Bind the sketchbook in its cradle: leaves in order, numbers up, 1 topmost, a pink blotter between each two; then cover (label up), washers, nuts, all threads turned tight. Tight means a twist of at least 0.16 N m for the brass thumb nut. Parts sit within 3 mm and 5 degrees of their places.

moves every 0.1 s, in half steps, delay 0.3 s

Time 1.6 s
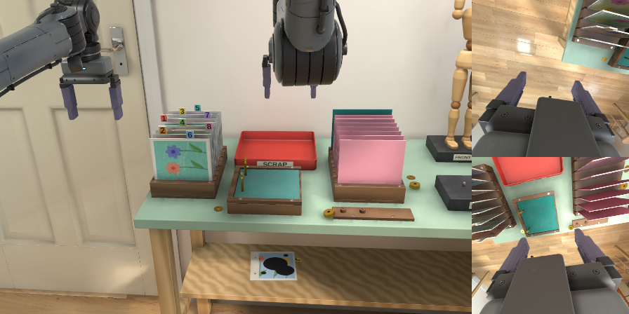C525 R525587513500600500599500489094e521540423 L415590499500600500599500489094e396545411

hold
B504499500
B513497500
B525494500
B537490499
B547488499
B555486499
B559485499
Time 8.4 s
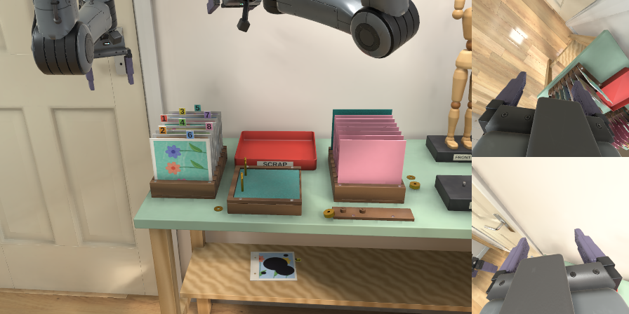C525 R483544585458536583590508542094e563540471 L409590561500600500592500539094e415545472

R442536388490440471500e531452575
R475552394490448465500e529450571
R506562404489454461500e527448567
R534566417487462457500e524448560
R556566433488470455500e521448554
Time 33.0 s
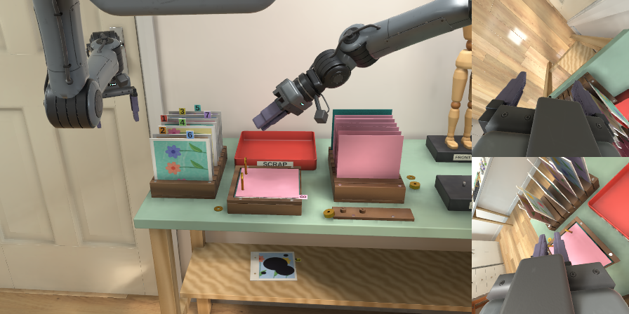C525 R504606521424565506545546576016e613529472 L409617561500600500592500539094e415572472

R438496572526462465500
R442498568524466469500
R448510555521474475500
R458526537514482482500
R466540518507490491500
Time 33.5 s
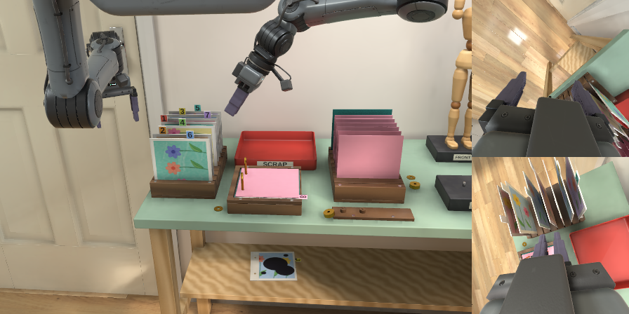C525 R487604541449586502522511597016e591532505 L409617561500600500592500539094e415572472

R473548507
R476552503
R480546500e472514503
R484532502e480508502
R490520503
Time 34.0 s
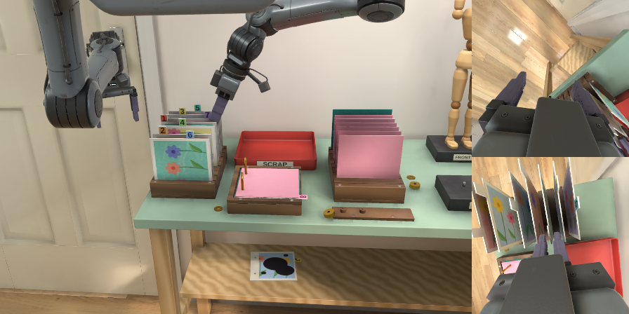C525 R477613549458591505511500599016e573533516 L409617561500600500592500539094e415572472

hold
R500504498500500498500
hold
hold
R500498500500500500484
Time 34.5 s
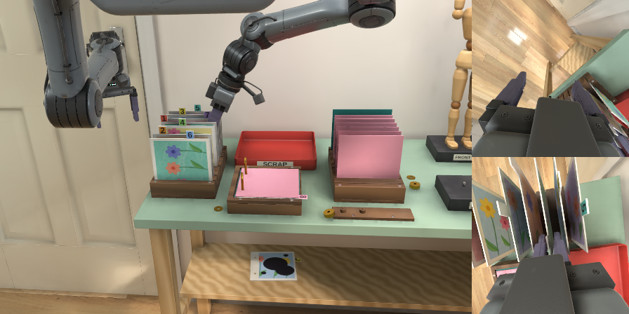C525 R474620549458591505511500599016e569536516 L409617561500600500592500539094e415572472

hold
R500500500
hold
hold
hold
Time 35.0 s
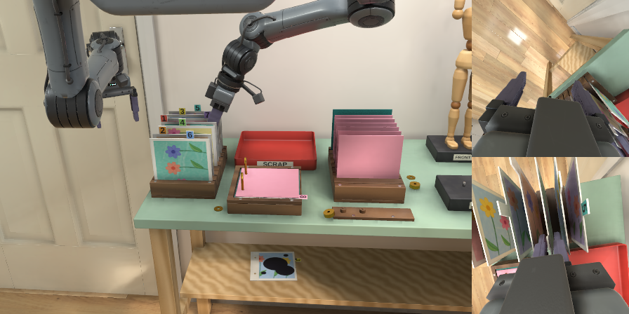C525 R474620549459591505511500599009e568536517 L409617561500600500592500539094e415572472

R500500500
R500490500
R500478500
R500458500
R504442500
R520432500
R542432497
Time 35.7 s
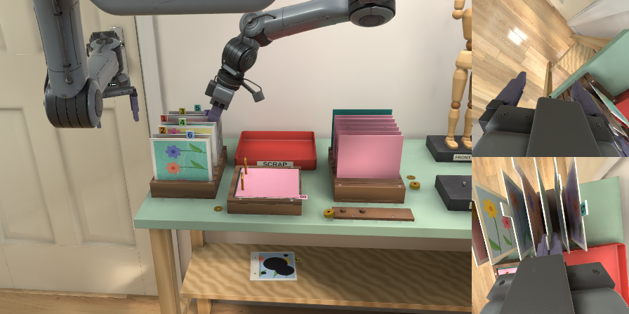C525 R474618549459591505511500599006e569535517 L409617561500600500592500539094e415572472

R571436491498502502500
R593444486497504504500
R607454483493510507500e599464451
R608462478489516509500
R603472471486522516500
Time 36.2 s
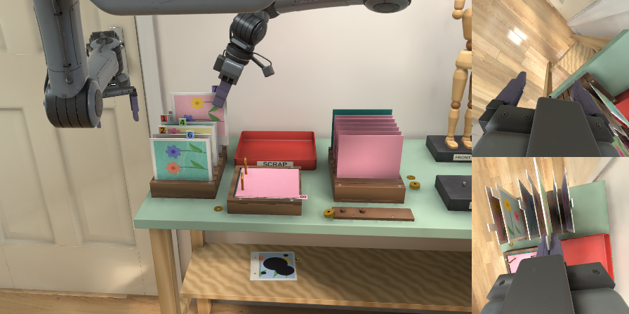C525 R483600548458591505512500599006e580528516 L409617562500600500592500539094e415572472

R594484462480528521500
R575496452477534527500
R556506445474538533500
R540514437472542538500
R532518432473542540500
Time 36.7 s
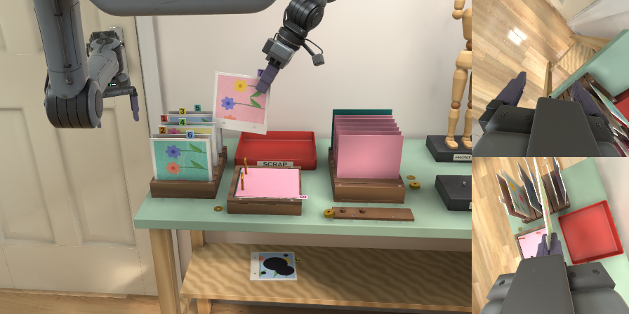C525 R512591541449586503528513595006e607520496 L409617561500600500592500539094e415572472

R526520434473542540500
R522524437471542540500
R513530440471542540500
R501538443471544542500
R492544449471544542500
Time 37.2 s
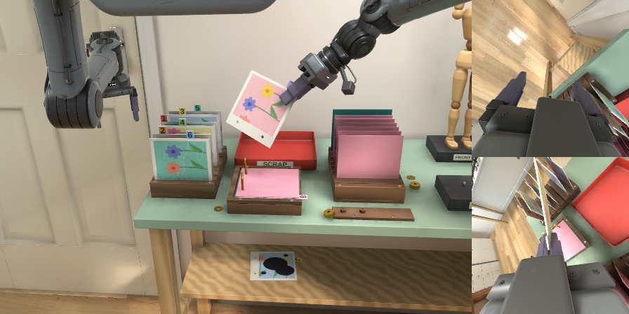C525 R523594524424565509550550571006e620516467 L409617561500600500592500539094e415572472

R486548451473542540500
R484548454473542540500e480548470
R486548455473542540500e474556469
R489548459474540537500
R492546465478534531500
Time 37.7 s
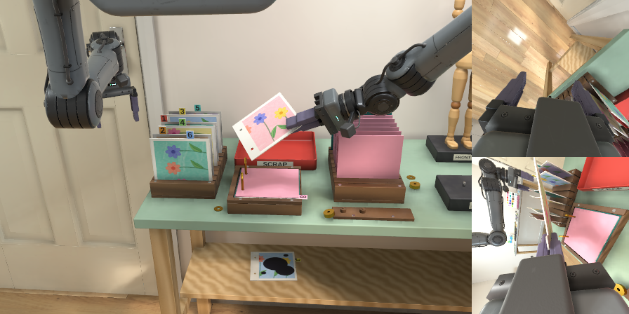C525 R523605509412537528545584531006e620520452 L409617561500600500592500539094e415572472

R495540476486522520500
R499536490493512511500
R500528498
R500518500
R500510502
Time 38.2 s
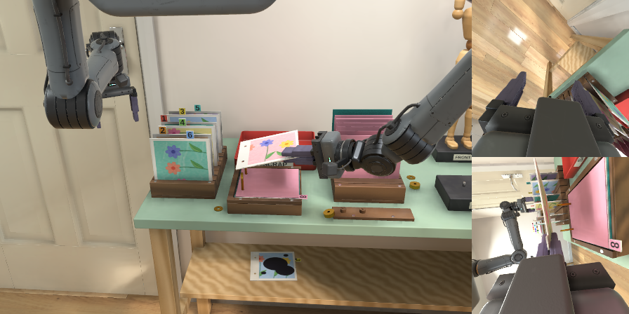C525 R521618498416519551521598500006e612535443 L409617561500600500592500539094e415572472

hold
hold
R500500500
hold
hold
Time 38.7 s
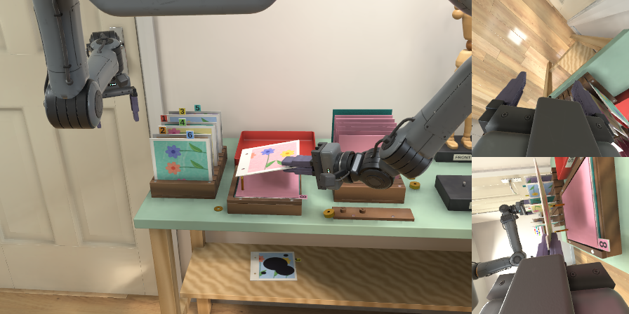C525 R521622498416518552520598498006e609538443 L409617561500600500592500539094e415572472

R496498499500500498500
R492498499
R494502501500500498500
R498510500
R502516500
R500518500
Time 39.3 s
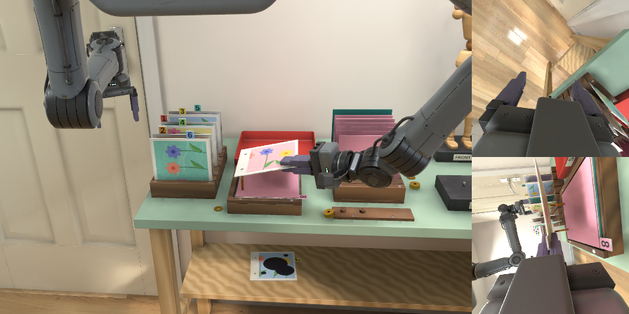C525 R519622498417519552521598498006e609538443 L409617561500600500592500539094e415572472

R500522500
R500526500
R500528500
R500526500
R500526500
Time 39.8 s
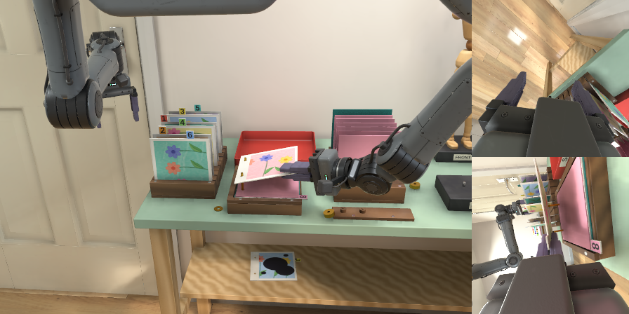C525 R520627498417519552521598498006e607541443 L409617561500600500592500539094e415572472

R500526500
R500516500
hold
hold
hold
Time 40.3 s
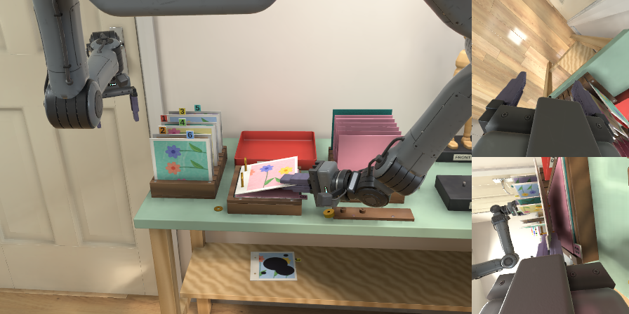C525 R520634498417519552521598498006e603546443 L409617561500600500592500539094e415572472

hold
R500500500500498500510
hold
R500500500500500500500
hold
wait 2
